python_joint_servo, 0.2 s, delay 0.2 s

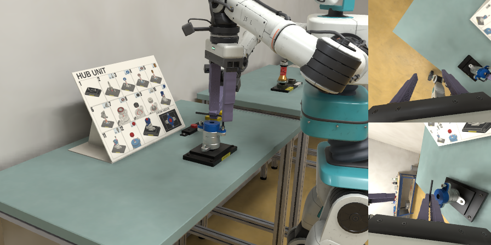R joints 94 38 -111 118 -92 12 -95, 403 80 142, 12 86 -50, -7 -50 -87, 5. L joints 122 80 -96 119 108 -109 -108, 337 368 238, 0 0 -100, 50 -86 0, 80. Torso joints 383. Base. Camera 182 1353 531, 23 -92 -31, -97 -25 2
right.servo_j([1.635, 0.668, -1.942, 2.066, -1.601, 0.210, -1.665])
right.gripper.move(0.005)
left.servo_j([2.123, 1.397, -1.679, 2.081, 1.877, -1.896, -1.884])
left.gripper.move(0.080)
torso.move(0.383)
base.move(0.000, 0.000, 0.000)

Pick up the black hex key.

right.servo_j([1.624, 0.669, -1.941, 2.063, -1.618, 0.209, -1.658])
right.gripper.move(0.019)
